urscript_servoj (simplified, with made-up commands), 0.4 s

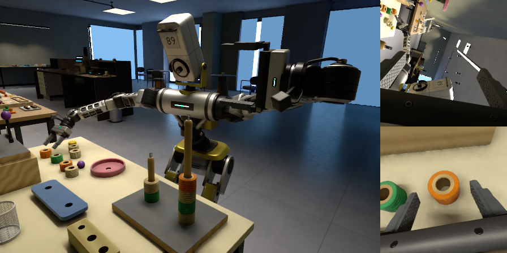R joints 118 110 -132 59 -40 46 -75, 311 -725 60, 77 -1 -64, -2 -100 0, 78. L joints -55 129 51 39 26 108 -161, 479 343 499, -1 -100 2, 14 2 99, 110. Torso joints 280. Base. Camera 972 534 533, -83 -47 -28, -50 87 2
right: servoj([2.0577, 1.9152, -2.2968, 1.0326, -0.6894, 0.7946, -1.3008])
right: rq_move(75)
left: servoj([-0.9580, 2.2457, 0.8900, 0.6723, 0.4479, 1.8892, -2.8101])
left: rq_move(0)
set_torso([0.280])
set_base([0.000, 0.000, 0.0000])

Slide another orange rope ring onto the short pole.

right: servoj([2.3712, 1.9091, -2.5476, 0.9374, -0.7587, 0.8029, -1.3168])
left: servoj([-0.9564, 2.2433, 0.8895, 0.6783, 0.4465, 1.8864, -2.8120])
set_torso([0.281])
set_base([0.000, 0.000, -0.0003])
